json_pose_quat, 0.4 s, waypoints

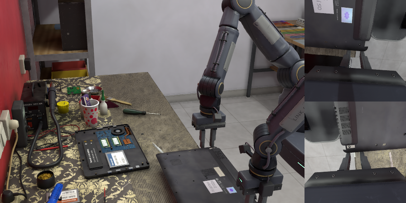R 405 -175 65, 1 4 -100, 100 0 1, 26. L 405 181 64, 1 -4 -100, -100 0 -1, 26. Base. Camera 877 893 747, -22 -89 -41, -97 24 1
{"right": {"position": [0.405, -0.175, 0.065], "rotation": [0.011, -0.705, -0.709, -0.017], "gripper": 0.026}, "left": {"position": [0.405, 0.181, 0.064], "rotation": [0.010, 0.708, -0.706, 0.016], "gripper": 0.026}, "base": [0.000, 0.000, 0.000]}

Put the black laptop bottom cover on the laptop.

{"right": {"position": [0.406, -0.170, 0.065], "rotation": [0.015, -0.703, -0.711, -0.023]}, "left": {"position": [0.406, 0.176, 0.065], "rotation": [0.014, 0.708, -0.705, 0.022]}, "base": [0.010, -0.014, 0.002]}
